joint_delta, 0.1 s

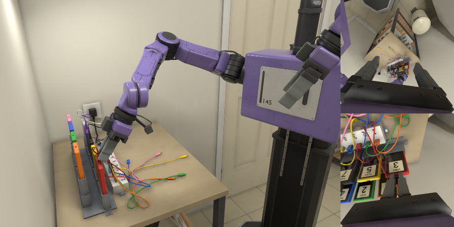R joints 121 43 48 93 -84 -64 87, 654 -291 953, 53 -16 -83, 29 96 0, 11. L joints 152 61 67 129 -22 -81 18, 346 99 1158, 17 -48 -86, 94 34 0, 94. Torso joints 713. Base. Camera 926 333 1343, -61 -70 -37, -74 67 -3

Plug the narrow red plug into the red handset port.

R478501510491496501496489 L497496499495500501497500 B500500500
